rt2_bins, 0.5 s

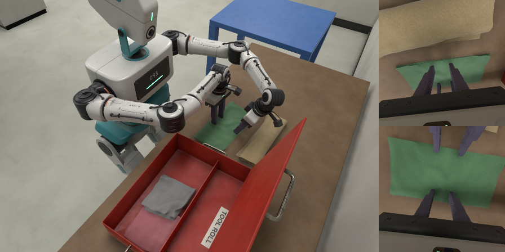R 369 156 15, 7 -1 -100, -9 -100 0, 42. L 486 145 39, -37 4 -93, -10 -100 0, 42. Base. Camera 711 -583 904, -36 54 -76, 82 57 1

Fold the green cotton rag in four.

0 121 129 127 128 128 128 171 128 128 128 128 128 128 172 128 128 128
